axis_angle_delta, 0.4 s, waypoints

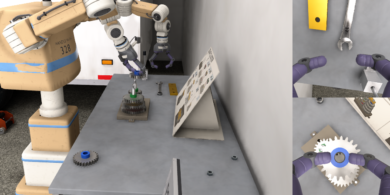R 396 -5 178, 37 37 -85, 71 -70 0, 22, tips 0 -22 130, 0 17 130. L 494 387 92, 1 0 -100, -98 -21 -1, 43, tips 0 30 130, 0 -30 130. Base. Camera 497 -1280 562, -5 93 -36, 100 6 1

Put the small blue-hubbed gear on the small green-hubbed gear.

right position: -1.7 4.5 -1.7; rotation: 0.03 0.02 1.00 5.8; gripper: 0.8; thumb: 0.0 1.2 -0.7; index: 0.0 -2.1 -1.2
left position: 0.0 0.0 0.0; gripper: 4.3; thumb: 0.0 0.0 0.0; index: 0.0 0.0 0.0
base: 0.0 0.0 0.0
